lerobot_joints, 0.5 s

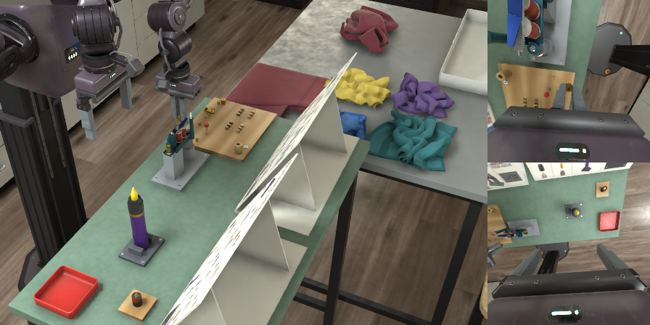R joints 164 36 -146 101 -84 51 128, 441 -289 328, 0 0 -100, 0 -100 0, 110. L joints 117 26 -112 121 -69 15 97, 377 69 94, 0 0 -100, -100 -6 0, 12. Torso joints 751. Base. Camera 1134 -1083 1047, -34 69 -63, 90 44 0
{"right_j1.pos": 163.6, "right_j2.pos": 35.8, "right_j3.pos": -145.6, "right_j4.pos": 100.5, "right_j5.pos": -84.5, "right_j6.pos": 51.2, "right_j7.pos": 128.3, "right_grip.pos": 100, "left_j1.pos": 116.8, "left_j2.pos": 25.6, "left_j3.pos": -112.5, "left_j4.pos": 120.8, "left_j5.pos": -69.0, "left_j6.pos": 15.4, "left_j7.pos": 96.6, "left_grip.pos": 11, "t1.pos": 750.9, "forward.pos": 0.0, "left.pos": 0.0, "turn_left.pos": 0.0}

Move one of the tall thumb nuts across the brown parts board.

{"right_j1.pos": 163.4, "right_j2.pos": 35.8, "right_j3.pos": -145.6, "right_j4.pos": 100.5, "right_j5.pos": -84.3, "right_j6.pos": 51.1, "right_j7.pos": 128.4, "right_grip.pos": 100, "left_j1.pos": 127.4, "left_j2.pos": 16.2, "left_j3.pos": -109.0, "left_j4.pos": 110.1, "left_j5.pos": -70.1, "left_j6.pos": 30.9, "left_j7.pos": 133.2, "left_grip.pos": 6, "t1.pos": 751.7, "forward.pos": 0.0, "left.pos": 0.1, "turn_left.pos": 0.0}
